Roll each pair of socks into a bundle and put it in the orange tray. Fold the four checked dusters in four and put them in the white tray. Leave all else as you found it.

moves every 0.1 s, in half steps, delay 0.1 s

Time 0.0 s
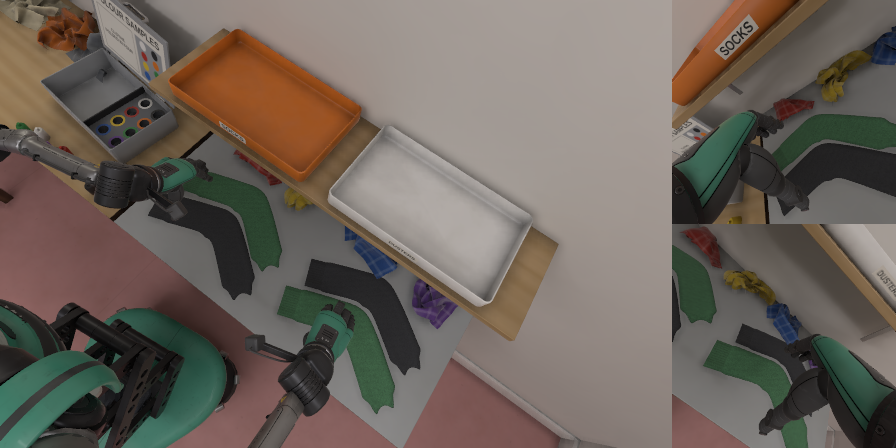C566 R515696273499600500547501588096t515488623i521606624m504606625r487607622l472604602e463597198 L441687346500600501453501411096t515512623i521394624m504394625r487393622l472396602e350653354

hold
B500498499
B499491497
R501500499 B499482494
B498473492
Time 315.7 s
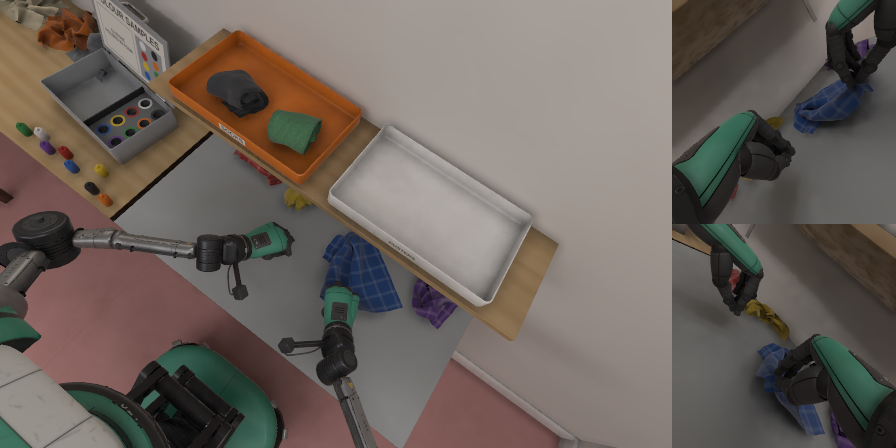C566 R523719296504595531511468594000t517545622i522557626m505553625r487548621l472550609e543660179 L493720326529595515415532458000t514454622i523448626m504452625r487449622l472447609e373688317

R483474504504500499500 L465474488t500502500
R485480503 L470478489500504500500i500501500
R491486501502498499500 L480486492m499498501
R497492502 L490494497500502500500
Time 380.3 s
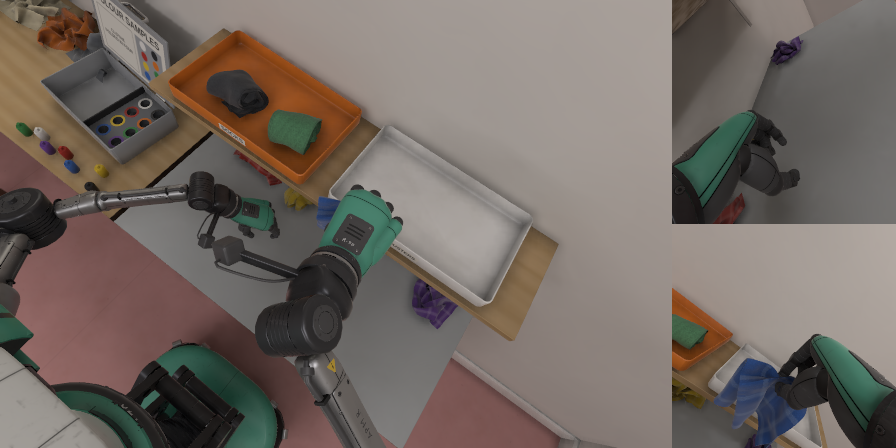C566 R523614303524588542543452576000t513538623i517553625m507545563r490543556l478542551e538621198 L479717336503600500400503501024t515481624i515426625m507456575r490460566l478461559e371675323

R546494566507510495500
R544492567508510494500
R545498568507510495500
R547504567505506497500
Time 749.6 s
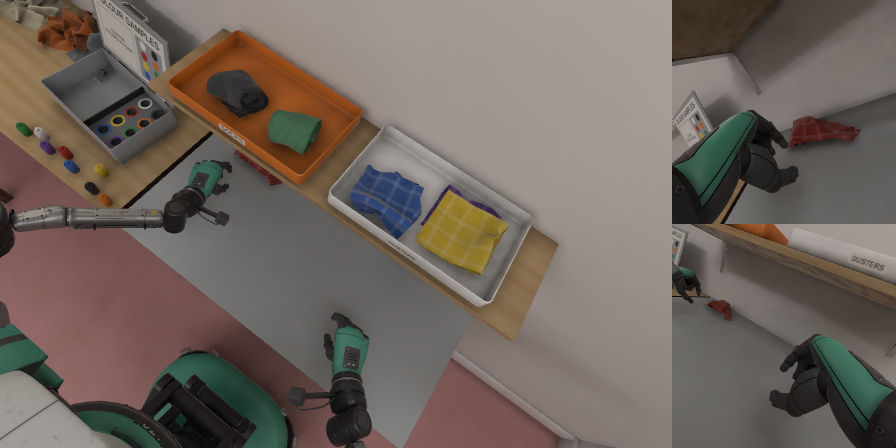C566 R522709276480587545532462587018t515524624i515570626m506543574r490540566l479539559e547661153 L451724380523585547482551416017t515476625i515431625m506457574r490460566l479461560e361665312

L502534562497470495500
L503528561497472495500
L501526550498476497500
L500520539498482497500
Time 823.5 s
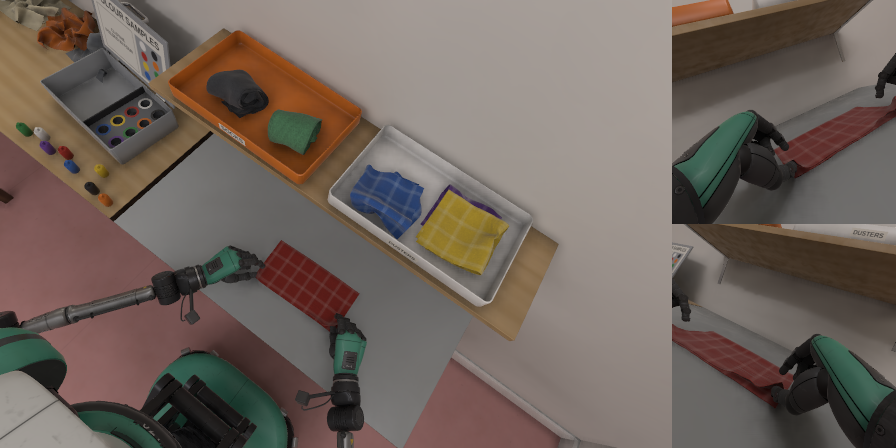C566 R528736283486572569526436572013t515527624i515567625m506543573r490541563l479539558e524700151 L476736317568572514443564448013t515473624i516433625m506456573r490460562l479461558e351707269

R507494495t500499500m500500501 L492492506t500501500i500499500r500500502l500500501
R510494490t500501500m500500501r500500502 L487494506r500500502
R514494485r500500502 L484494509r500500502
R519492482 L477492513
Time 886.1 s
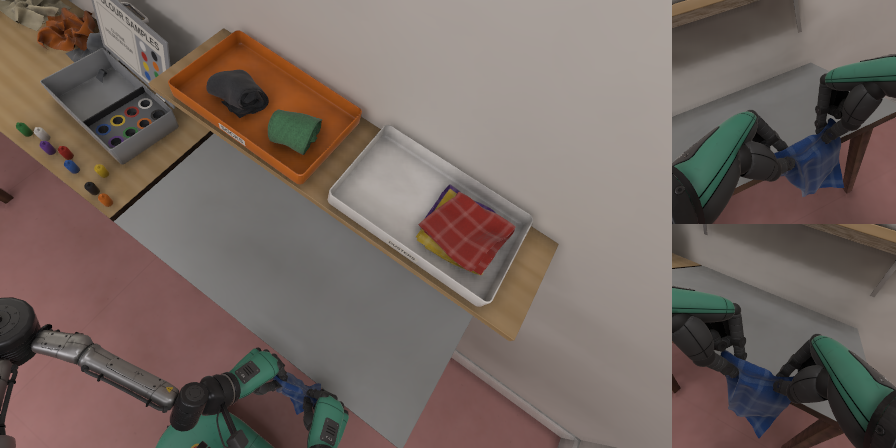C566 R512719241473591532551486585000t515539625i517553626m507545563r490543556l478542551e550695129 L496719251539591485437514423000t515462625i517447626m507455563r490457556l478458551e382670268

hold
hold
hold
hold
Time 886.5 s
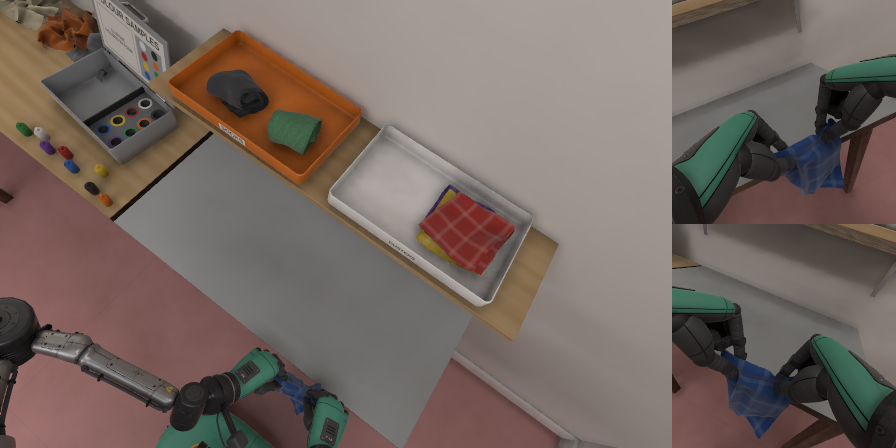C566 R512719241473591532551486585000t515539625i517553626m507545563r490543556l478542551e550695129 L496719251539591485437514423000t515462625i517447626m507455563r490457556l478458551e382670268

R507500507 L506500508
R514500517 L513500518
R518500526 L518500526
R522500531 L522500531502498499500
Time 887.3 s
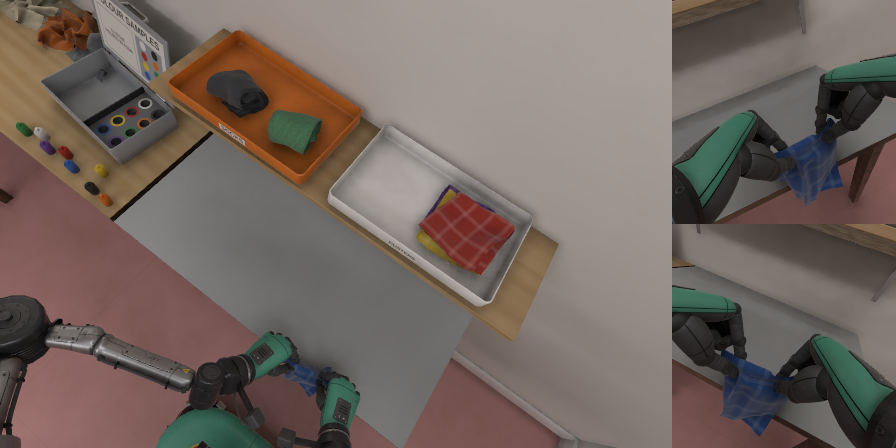C566 R519719250475591533551484585000t515539625i517553626m507545563r490543556l478542551e550696135 L503719260540591487438516423000t515462625i517447626m507455563r490457556l478458551e386670269

R523510530508500497500 L522510531507500495500e514504503
R520510530507500495500 L520512530507500495500
R517510525507500495500 L517512525507498495500
R511512516505500497500 L511510516
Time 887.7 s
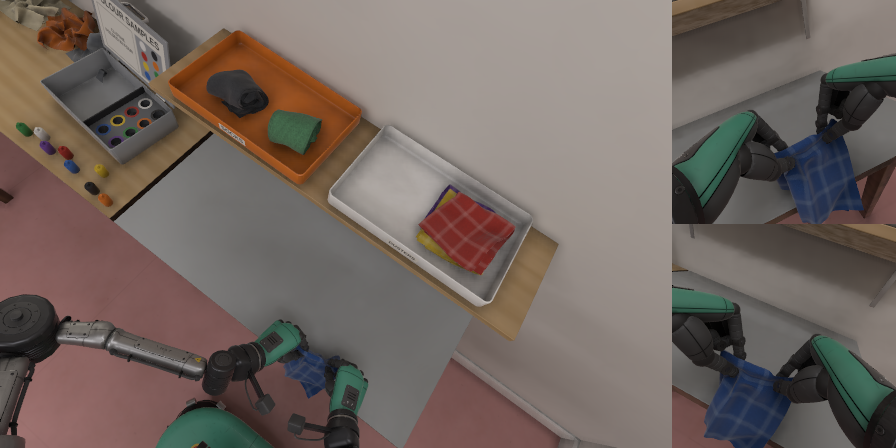C566 R523721257477590537550479584000t515539626i517553626m507545563r490543556l478542551e549697138 L507721267542590491438521424000t515462625i517447626m507455563r490457556l478458551e389671270

R506508508 L506506508503500498500
hold
hold
hold
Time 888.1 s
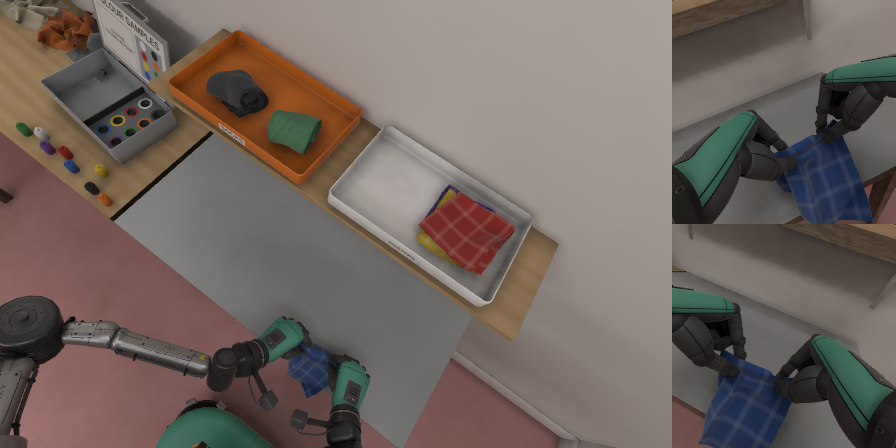C566 R525723259478590539550476583000t515539626i517553626m507545563r490543556l478542551e548698139 L509723269544590493439524424000t515462625i517447626m507455563r490457556l478458551e390672269

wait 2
R499506498 L499504498497500499500
R497512495 L498512497
R494518492499500503500e503498493 L495518493497500499500
R493520490498500504500e502498492 L493520490497500502500
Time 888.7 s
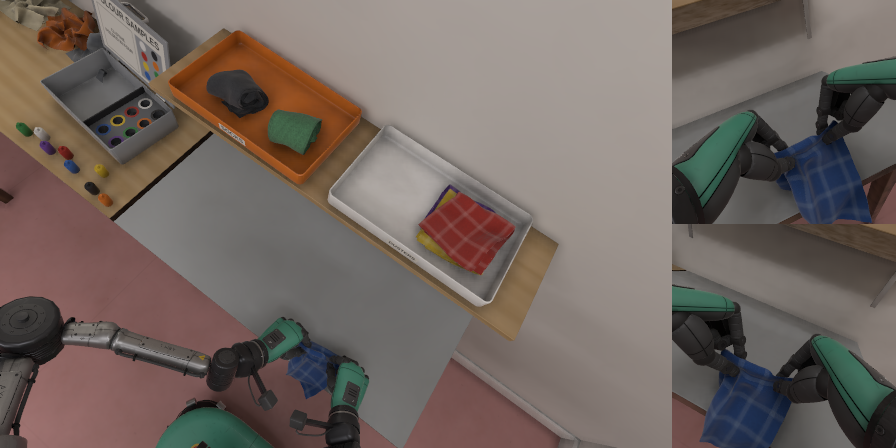C566 R525724259478590539550476583000t515539626i517553626m507545563r490543556l478542551e548698138 L509724269544589492439523424000t515462625i517447626m507455563r490457556l478458551e390673269

R493520490497500502500 L492520488497500502500
R493520490497500502500 L492520488497500502500
R493518490497500502500 L493518490497500502500
R494514492497500502500 L495514493497500502500
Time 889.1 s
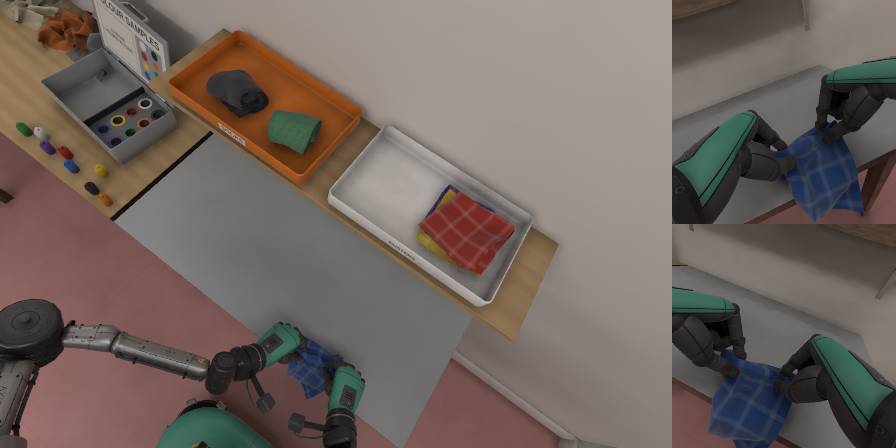C566 R523728256476590537551479584000t515539626i517553626m507545563r490543556l478542551e548698137 L507728266543590490439520424000t515462625i517447626m507455563r490457556l478458551e389674268

hold
R499502498 L499502498
hold
hold
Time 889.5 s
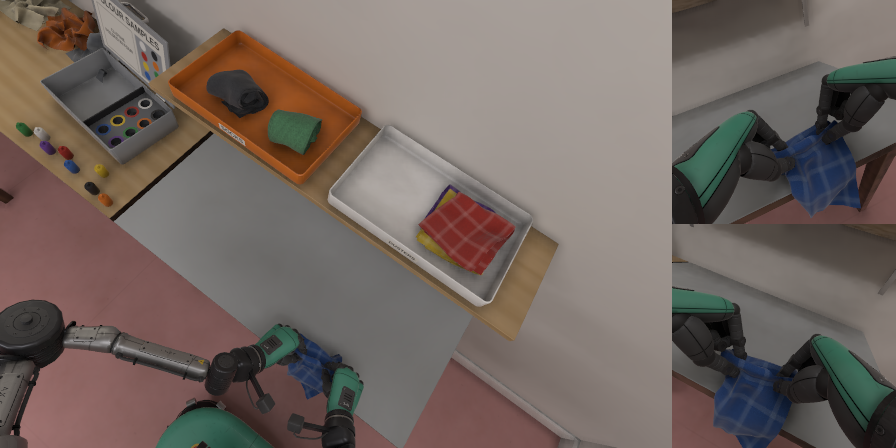C566 R522730255475590536551481584000t515539626i517553626m507545563r490543556l478542551e547699136 L507730265542590489439519423000t515462625i517447626m507455563r490457556l478458551e389675268

hold
hold
hold
hold
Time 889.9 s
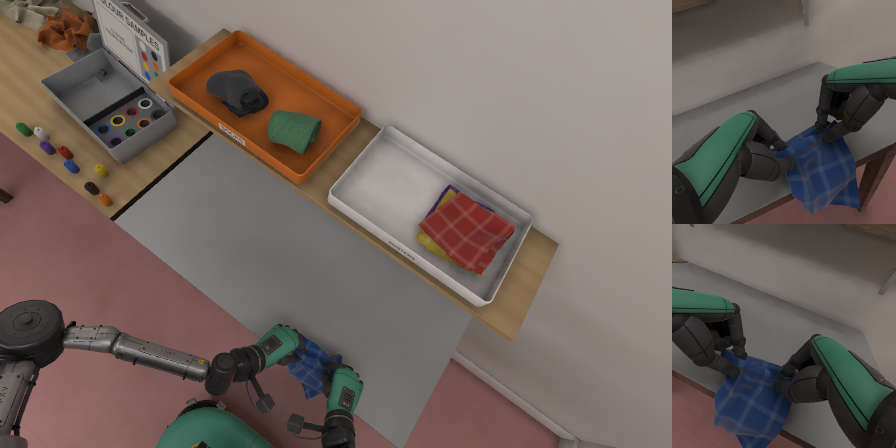C566 R522730255475590536551481584000t515539626i517553626m507545563r490543556l478542551e547699136 L507730265542590489439519423000t515462625i517447626m507455563r490457556l478458551e389675268

hold
hold
hold
hold
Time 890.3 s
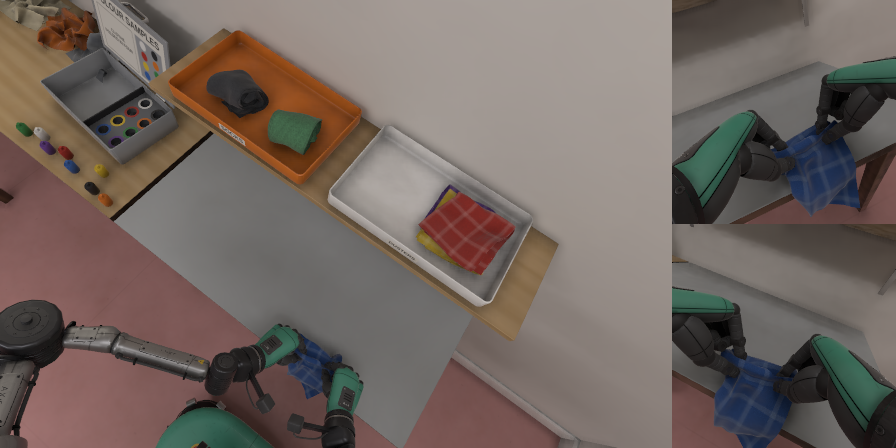C566 R522730255475590536551481584000t515539626i517553626m507545563r490543556l478542551e547699136 L507730265542590489439519423000t515462625i517447626m507455563r490457556l478458551e389675268

hold
R494508492497504502500 L495508493497498502500
R490518485492506506500 L491516487492496506500
R489522484488506508500 L489522484488498508500
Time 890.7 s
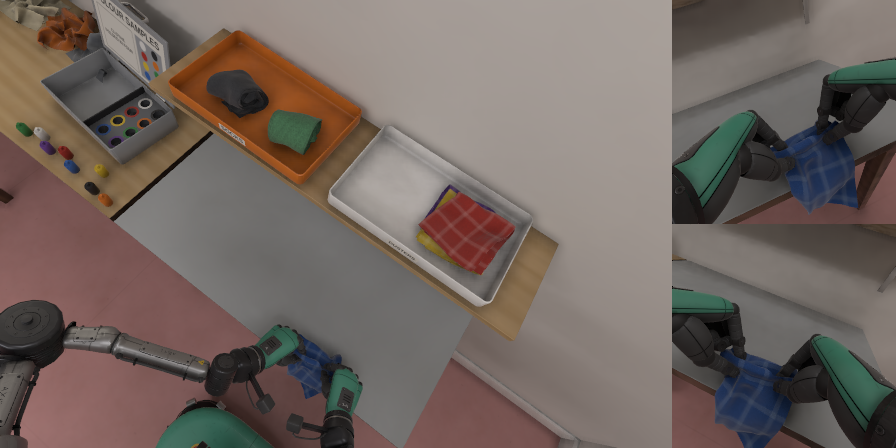C566 R522731255475590535552482584000t515539626i517553626m507545563r490543556l478542551e547699136 L506731265541590488439518423000t515462625i517447626m507455563r490457556l478458551e389675268

R490522485487504509500 L490522485487498509500
R493524490485502510500 L493524490485498510500
R495524493485500510500 L497524495485500510500e512492506
R498516497490500507500 L499516498490500507500
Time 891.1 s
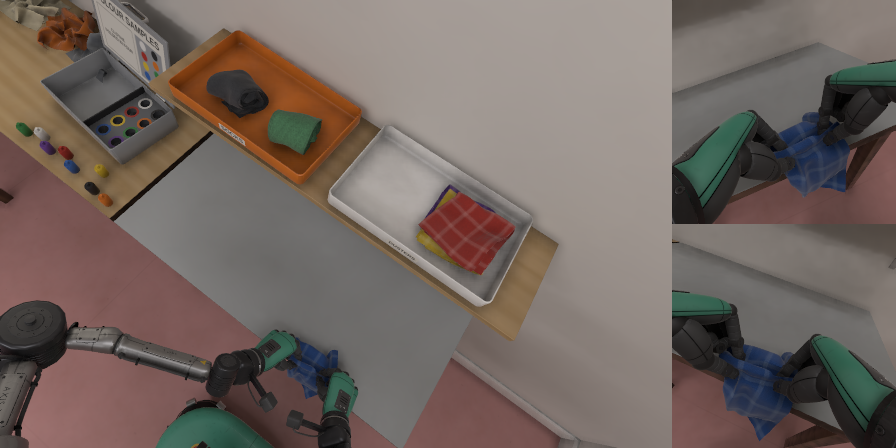C566 R519737251469591526556495583000t515539625i517553626m507545563r490543556l478542551e546700136 L504737262535591479440504420000t515462625i517447626m507455563r490457556l478458551e390676268

hold
hold
hold
L500500500
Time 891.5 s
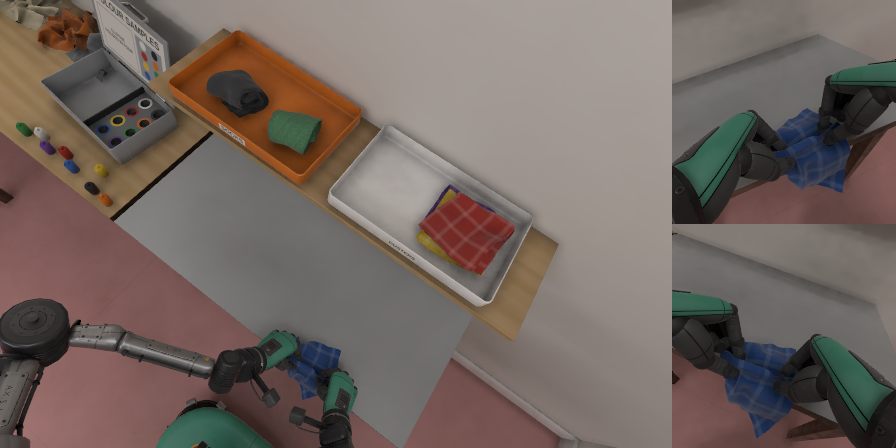C566 R519738251467591523556499583000t515539625i517553626m507545563r490543556l478542551e546700137 L504738261533591476440501420000t515462625i517447626m507455563r490457556l478458551e391675269

R500502500 L500504500
R500506500 L500506500
R500508500 L500506500
R500506500 L500506500
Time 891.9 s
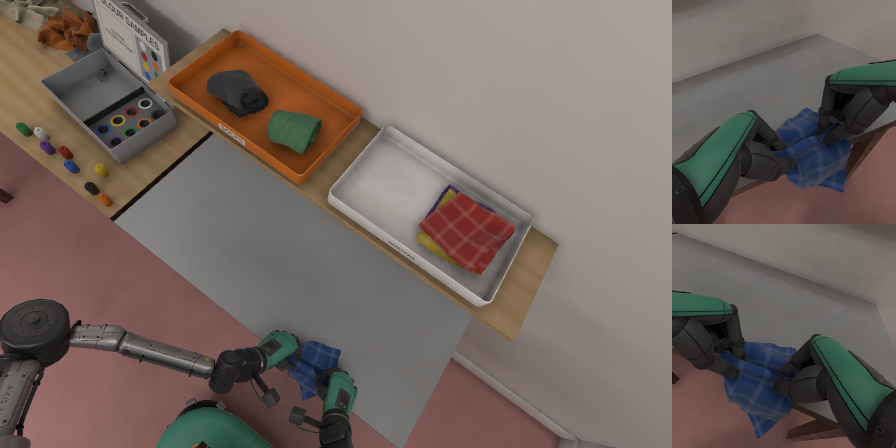C566 R519739251467591523556499583000t515539625i517553626m507545563r490543556l478542551e546700137 L504739261533591476440501420000t515462625i517447626m507455563r490457556l478458551e391675268

R500506500 L500506500
R500508500 L500508500
R500498500 L500500500
hold
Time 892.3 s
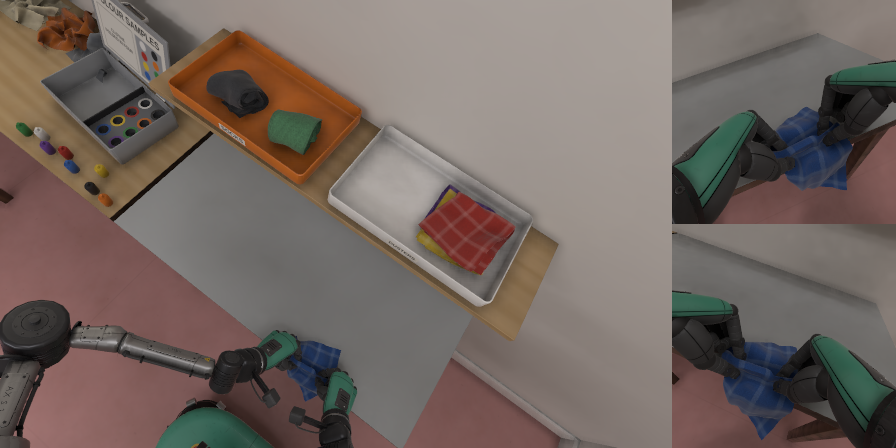C566 R519740251467591524556499583000t515539625i517553626m507545563r490543556l478542551e546700137 L504740261533591476440501420000t515462625i517447626m507455563r490457556l478458551e391676268

hold
hold
hold
hold
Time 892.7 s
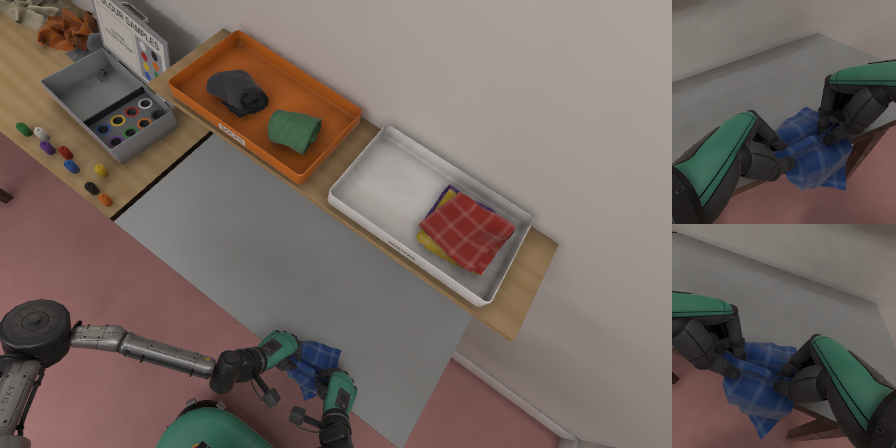C566 R519740251467591523556499583000t515539626i517553626m507545563r490543556l478542551e546700137 L504740261533591476440501420000t515462625i517447626m507455563r490457556l478458551e391676268

hold
R500502500
hold
R499504498 L499502498
hold
R500504500
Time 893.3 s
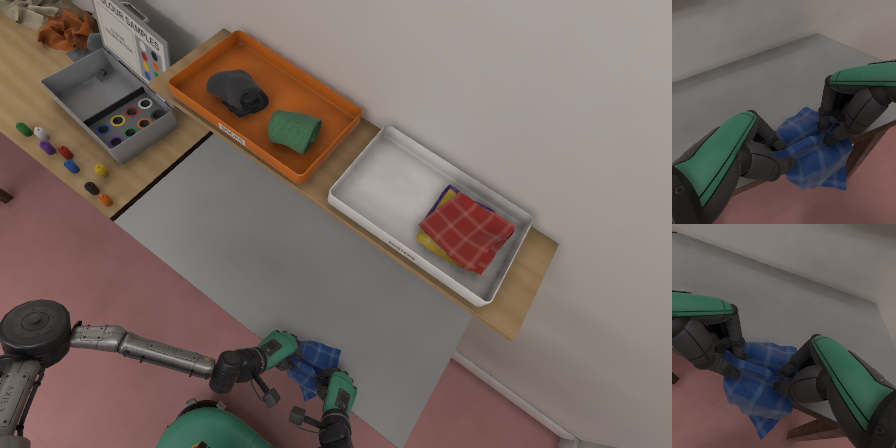C566 R519740251467591523556499583000t515539625i517553626m507545563r490543556l478542551e546701137 L504740261533591476440501420000t515462625i517447626m507455563r490457556l478458551e391676268

hold
hold
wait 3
L501502502
R503504505 L505502507
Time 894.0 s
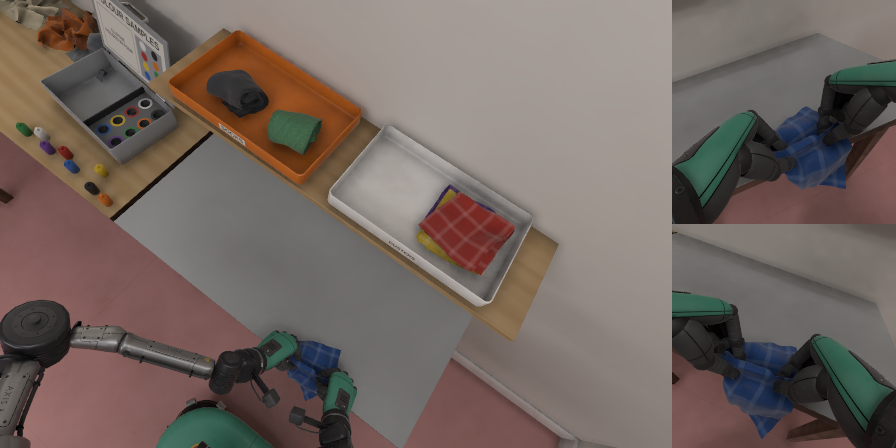C566 R519740251467591523556499583000t515539625i517553626m507545563r490543556l478542551e546701137 L504740261533591476440501420000t515462625i517447626m507455563r490457556l478458551e391676268

R508504512 L508502512
R513504518 L513502518
R516502523 L516502523
R518504526 L518502526
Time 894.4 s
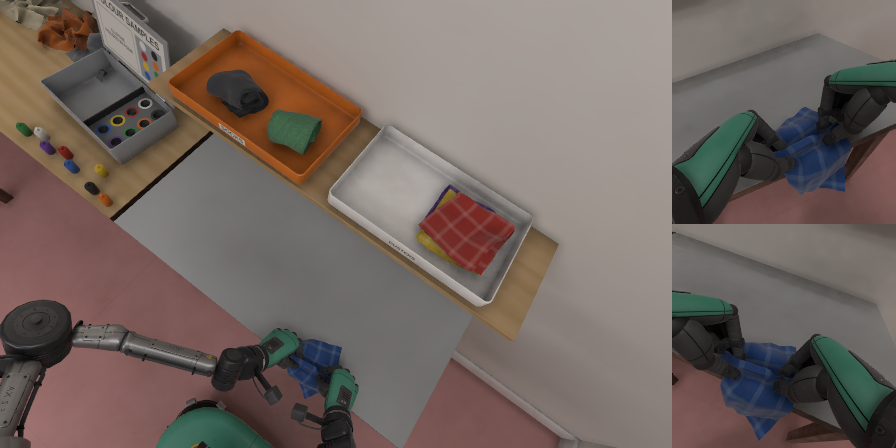C566 R520740252467591523556499583000t515539626i517553626m507545563r490543556l478542551e546701139 L505740263533591476440501420000t515462625i517447626m507455563r490457556l478458551e392676268

R521504527 L519502528
R520502525 L519502528
R518502526 L521502527
R514504520 L514502520
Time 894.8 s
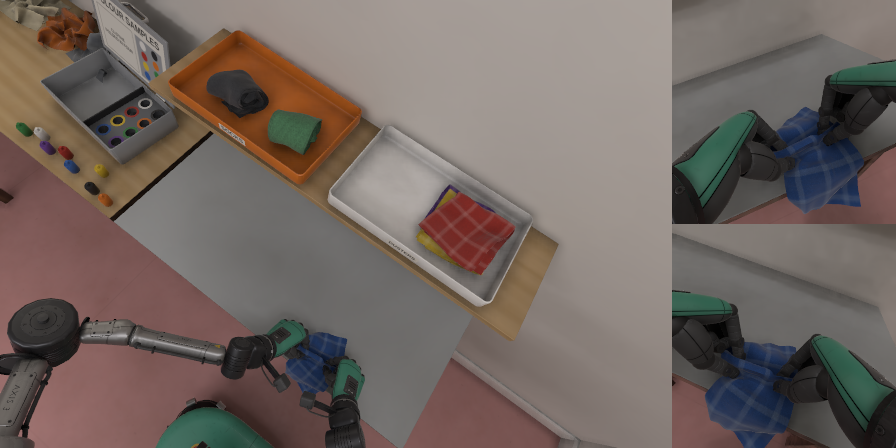C566 R524740258467591523555499583000t515539626i517553626m507545563r490543556l478542551e546700143 L509739269533591476440501420000t515462625i517447626m507455563r490457556l478458551e396675269

hold
L501502502
hold
hold
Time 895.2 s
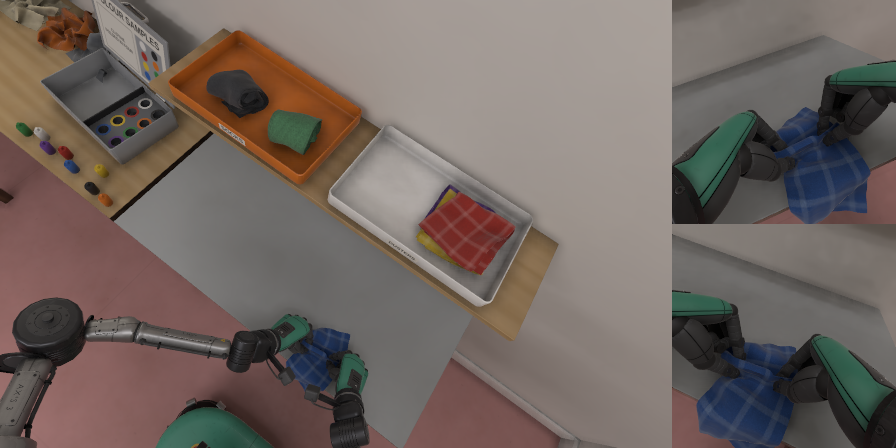C566 R526740261467591523556499583000t515539626i517553626m507545563r490543556l478542551e546700145 L511739271533591476440501420000t515462625i517447626m507455563r490457556l478458551e397675269

R502502503t503530486i505472486m500500501l500500501 L502502503t503471487i505529486
R507502510t502511495i502491496m500499504r500498502 L507502510t501489495i502510496m500501504r500501502l501501502
R513504515t501484499i499518500m500498508r500497507l501498505 L513502515t500515500i499482501m500501508r500502506l501502506
R515502519t500472499i498529500m500500506r500497509l501498508 L515502519t499528499i498471500m500499508
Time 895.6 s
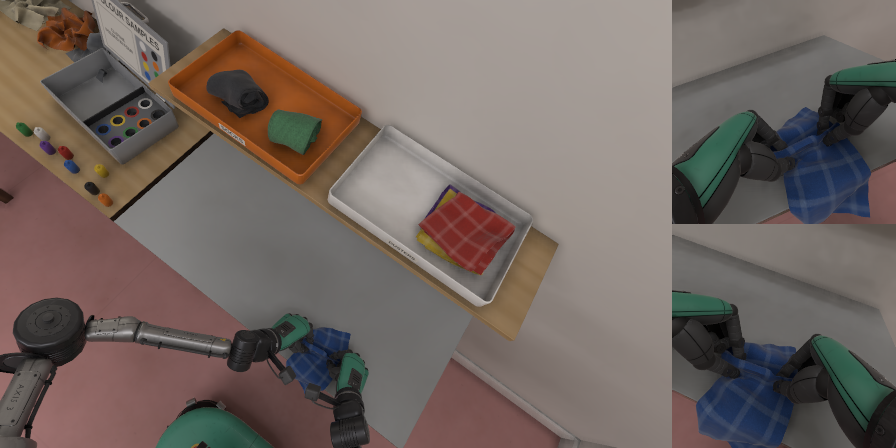C566 R526740261467591523556499583000t515538625i517553626m507544564r490543556l478542551e546700146 L511739272533591476440501420000t515463625i517447626m507455564r490457556l478459551e398675269

R514500520t499468499i497534499m500500506r500499507l501498506 L515500519t500531499i498466498m500500506r500501504
R511502519t499474498i498527497m500500502r500500504l500499504 L513500518t500526498m500501504r500500502l500500502
R513502518t500489499i499518497m500500504 L513500518t499516498r500500502l500500502
R513500518i499511498 L513500518t499509498i500500501r500500502
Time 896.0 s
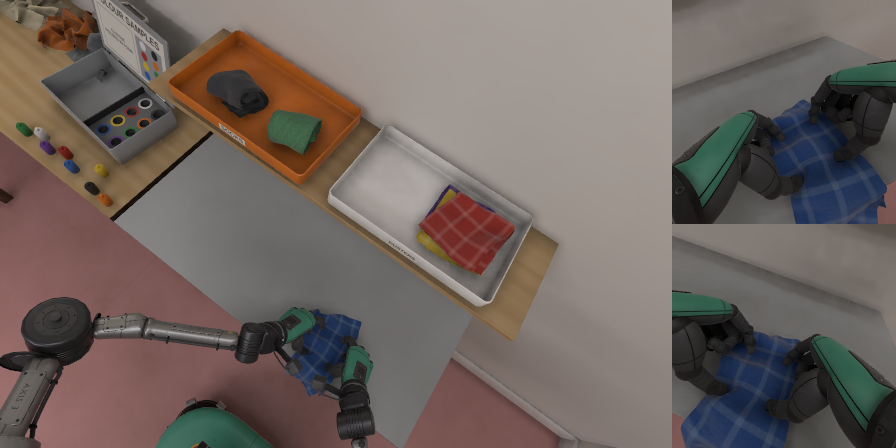C566 R530740265467591523556499583040t515509624i515585625m507543572r490540565l479539559e545700149 L514740276533591476440501420042t516492624i515415625m507456573r490459562l479460557e401675270

R513498518t500504501i500495501 L513500518t499496500i500507501r500501503l500500502
R511500516t500515500i501479501m500500498r500500498l501501498 L513500518t500481501i501517500m500500498r500501500l500500499
R513502518t501526498i503469499m500500497r500500497 L513502515t501470500i502525497m500500497r500500497l501500497
R513504518t501527496i503471496m500500497l501500497 L513504515t502470497i502525495m500500497r500500497
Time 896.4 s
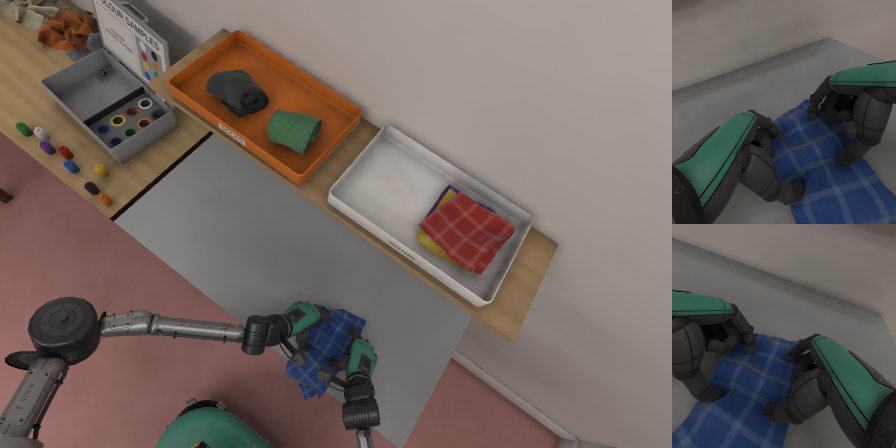C566 R532740269467591523555499583040t516509624i515585624m507544574r490540565l479539559e545699153 L517740280533591476440501420040t515493623i515421625m507457573r490460565l478461559e404675270

R511504516t500517497i501483497m500500497r500500497l500500498 L513504518t501482497i501513497m500500497r500500497l501499498
R513502518t500506500i500495500m500500497r500500497l500500498 L513502518t500494499i500503500m500500497r500500497l501499498
R513502518t499498501i499502502m500500497r500500497l500500498 L513500518t499502501i499497502m500500497l500500498
R513502518t499497501i499503502m500500497r500500497l501501498 L513500518t499504502i499497502m500500497r500500497l500500498
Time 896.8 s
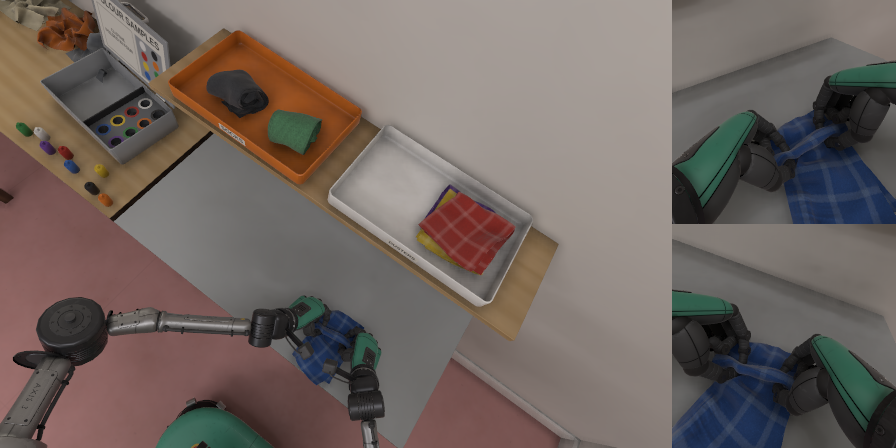C566 R535741273467591523556499583003t516533621i517558622m507544569r490540562l479540556e544698156 L520740283533591476440501420002t517467621i517442622m507457569r490460561l479460555e407675270

R514504517t499497501m500500497l500501498 L513502518m500500497r500499498l500500498
R514504517t499497501i499503501r500501499 L513502518t499502501i499498501m500499498l500499499
R513504518i499504502m499500500r500502500 L513504518m500499501r500499501l500500501
R513504518t499498501m500500502r500501501l500500501 L514504520t498501501i499498501m500500503r500500502l500500502
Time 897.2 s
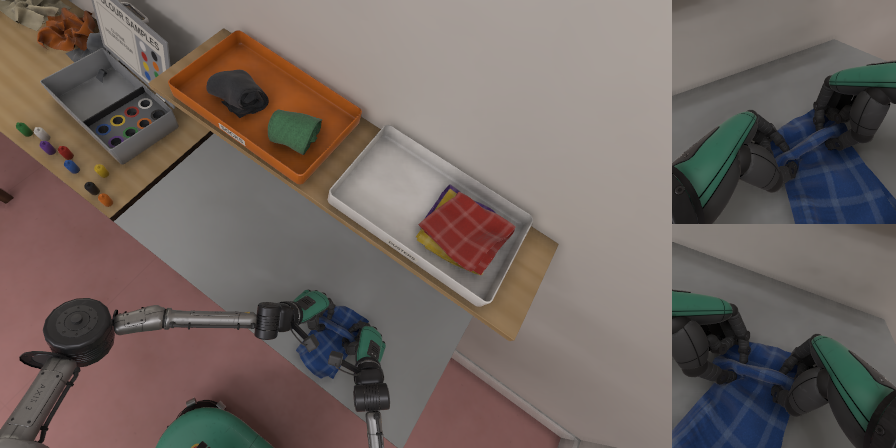C566 R538741277467591523555499583007t516530623i516560623m507544566r490540559l479541553e544697160 L523740287533591476440501420008t517471623i516439624m507456565r490459558l479459553e410675269

R514506517m500500503r500500502l500499502 L513504518r500500503l500501502
R514506517m500500503r500499503l500499503 L513504518m499500503r500500503l501501502
R514506517m500500503 L513504518t499500500m499500503l501501502
R514504520m500500503r500500502l501500502 L514504520500500500500r500500502l500500502
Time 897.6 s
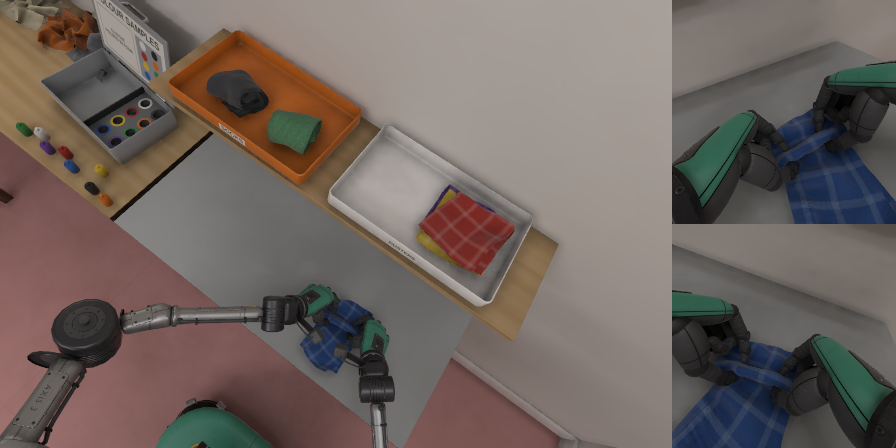C566 R541741281467591524555499583010t516527624i516561624m506544569r490541561l478540555e543696164 L525740291533591476440501420011t516473624i515437625m507456568r490459561l479460555e414674269

R514504520r500500502 L514504520m500500502
R513504518i499503501 L514504520m500500502r500501502l500500501
R512504514m500500501l500500501 L510504515
L506504508
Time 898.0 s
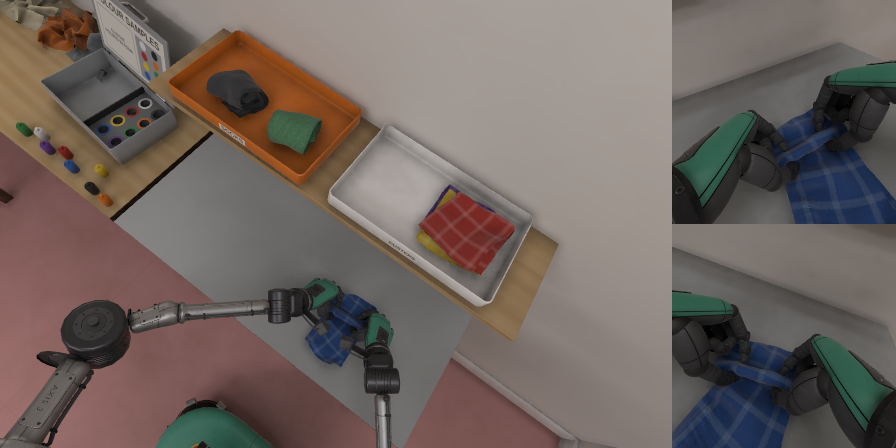C566 R543741284467591524555499583010t516527624i516561624m507543571r490541563l479540557e542694168 L528740295533591476439501420011t517473624i515437625m506457571r490459563l478460557e417674269

R502504503 Ll500500501
Rm500500501r500500501 Lm500500501
hold
hold
R503506501t499495501i499507501l500500501 L501504502t498504500i499495501
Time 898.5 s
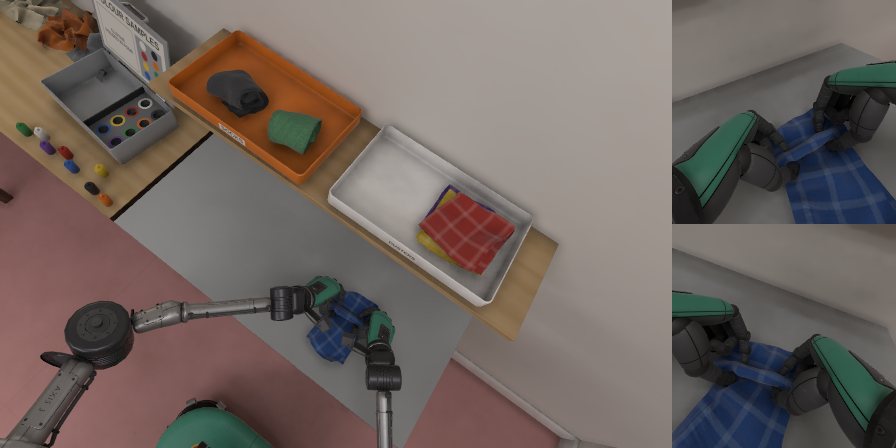C566 R544740286467591524556499583010t516528624i516562625m507543573r490540565l479540558e542694169 L529740296533591476440501420011t517473624i515437625m506457573r491460564l478461558e418674268

R504506502t499486501i499517501m500500501r500500501 L502504503t498514501i499484502m500500501r500500501l501500501
R503506505t499480501i499525501m500500502 L503504505t499520500i500477500m500500502r500500502
R503506505t500481500i500522500l500499501 L503506505t499519500i500478500
R503506505t499484499i500517499 L503506505t499515499i500484499
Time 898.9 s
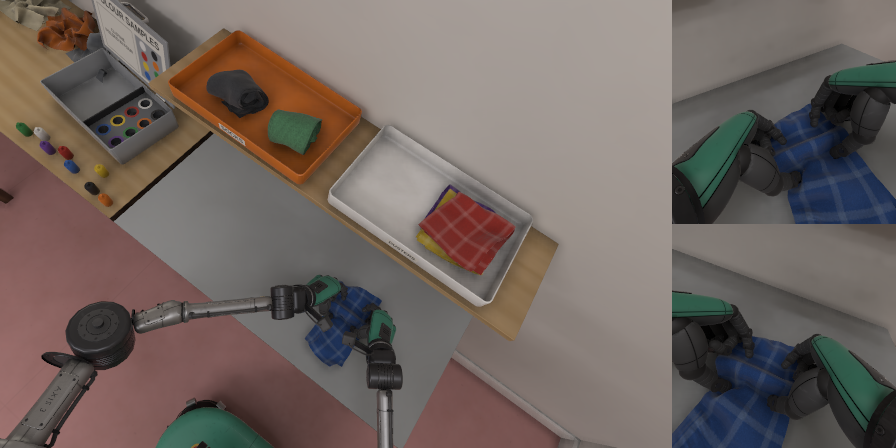C566 R545740286467591524556498583028t515517625i515576626m507543574r490540565l479540559e541694170 L529739297533591476440501420028t516484625i515424626m506457574r491460565l479461559e419674268

R503506505t499488498i500510498 L502504503t498511499i500490499
R502504503i500506499 L502504503
R502502503t498494499 L503504505
R503502505t498497499i500501500 L503502505t499494500i500505500m500500499
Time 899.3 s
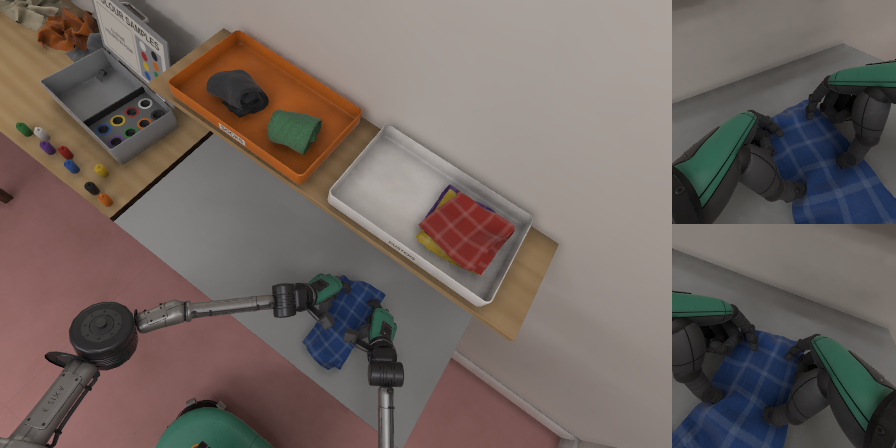C566 R545741287467591523556499583052t516502624i515593624m507543574r490540566l478539560e541693171 L530740298533591476440501420051t516499624i515407625m506457575r491460566l479461559e420674268

R505502504t499504501i500493501 L503502505t500483500i501515501m500500497r499500497l500500498
R505502504t499514501i500484501m500500497r500500498l501501498 L503504505t500473499i501523500
R503502505t500523501i501477500r500500497 L503504505i501520499m500500497r500500497l500500497
R503504505t500522499i501480499m500500497l501501497 L502504503t499486498m500500497r500500497
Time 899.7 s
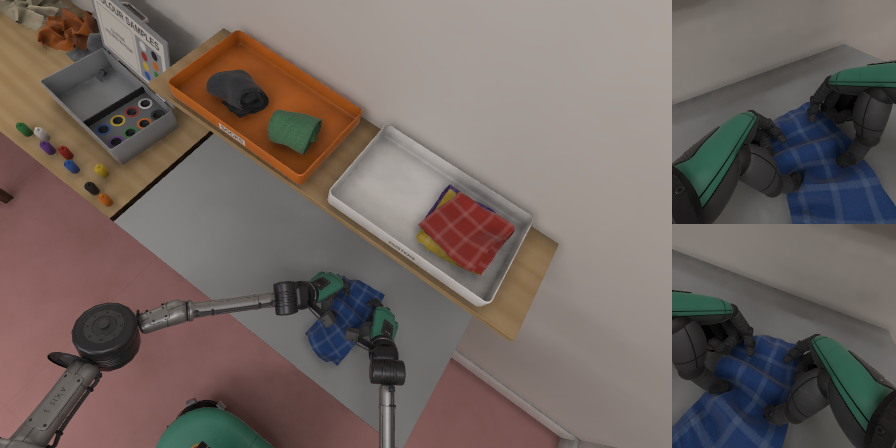C566 R546740288467591524556499583041t516507624i515583625m507543573r491540565l479539559e541693172 L531740299533591476440501420024t516480624i516425626m506457572r490460564l479460557e421674268

R503504505i501487498m500500497r500500497 L502504503t500493499i500506499m500500497r500500497l501499498
Rt499509499i500493499m500500497r499500497l500500498 L503502505t499497500i499502500m500500497r500500497l501499498
R502502503t499504500m500500497l500500498 L503502505t499500501i499500500m500500497r500500497l500500498
R502502503t499501500i499500501m500500497r500500497l500500498 Lr500499498l500500498
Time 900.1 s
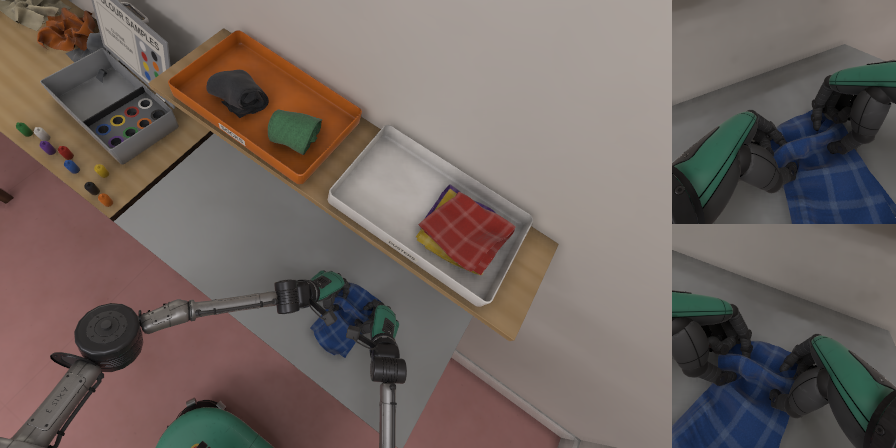C566 R547741289467591523556499583015t516525623i516567624m507543570r490540561l479540556e540692173 L532740300533591476439501420010t516471623i516434624m506457568r490460561l479460555e422674267

Ri499500501m500500497r500501498l500501498 Lm500499499
Rm500501499 L500504500m500499501r500499501l500500501
Rm500500501r500501501l500500501 Lt499501501i499498501m500500503r500499502l500500502
Rm500500503r500500502 Lm500500503r500500503l500501503
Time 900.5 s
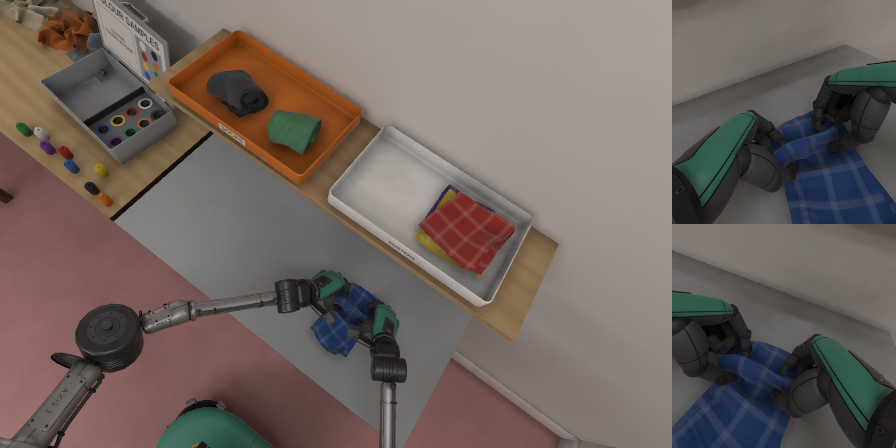C566 R547741290467591524556499583014t516525624i516565625m507544566r490541559l478541554e540692174 L532740300533591476440501420012t516471623i516433624m506456567r490459559l479460553e423674267

Rm500500503r500500503l501499502 Lm500500503r500500503
Rt500500501i500502501m500500503r500500503l501499502 Li500500501l501500502
Lt499500500m500500502r500500502
Rm500500502r500500502l500500502 Li500501500m500500502l500500501
R500500500t499496500i499505500 L500502500t499504500i500497500
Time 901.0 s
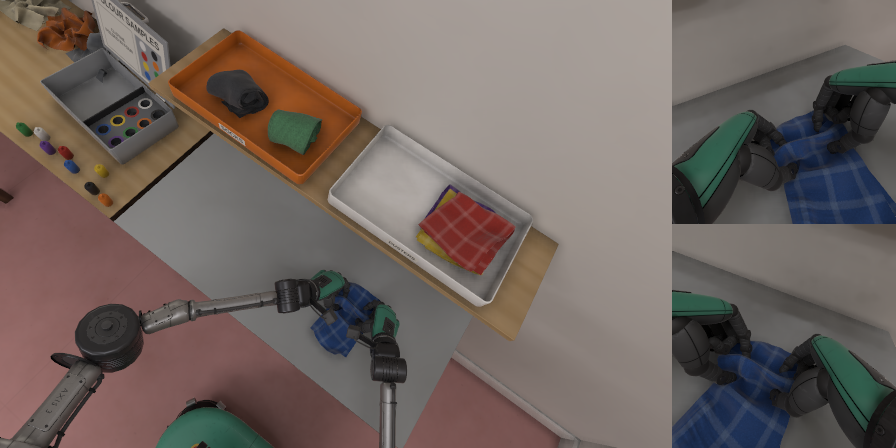C566 R547740290467591524556499583014t516525624i516565625m507544570r490541562l479539556e540692174 L532739300533591476440501420012t516472624i515433625m506456570r490459563l479460557e423674267

R500496500t499490500i499512500m499500502r500500502l500500502 L500498500t499512501i499490500m500500502r500500502l500500501
R501492502t499486500i499516500m499500502r500500502 L500492500t499517500i499485500m500500502l500500502
R500486500t500489500i500514500m500500502 L500488500t500515500i500486500m500500502
R500482500i500507500m500500502r500499501l500500501 L499484498i500493500
